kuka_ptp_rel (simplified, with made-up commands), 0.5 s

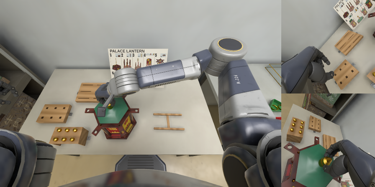R joints 4 90 -96 105 62 -57 47, 342 150 288, 0 0 -100, 46 89 0, 20, tips 12 30 124, 24 64 125, 6 64 125, -10 42 56, -22 42 51. L joints 98 63 -49 83 80 -96 -43, 344 562 333, 0 1 -100, -96 26 0, 11, tips 15 -28 125, 15 -66 126, 6 -43 74, -10 -40 66, -21 -39 60. Torso joints 682. Base. Head 0 57. Camera 102 2 750, 54 0 -84, 0 -100 0

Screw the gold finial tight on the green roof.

R: PTP_REL {A1 -10.80, A2 0.15, A3 -0.17, A4 -0.58, A5 -9.00, A6 -22.47, A7 36.18}
R: GRIP(3.4)
R: SET_thumb({thumb_x 1.1, thumb_y 0.5, thumb_z -0.3})
R: SET_middle({middle_x 0.5, middle_y -1.2, middle_z -1.3})
L: PTP_REL {A1 0.14, A2 -0.18, A3 -0.05, A4 0.06, A5 -0.05, A6 0.04, A7 -0.15}
L: GRIP(10.6)
SET_torso({t1 1.3})
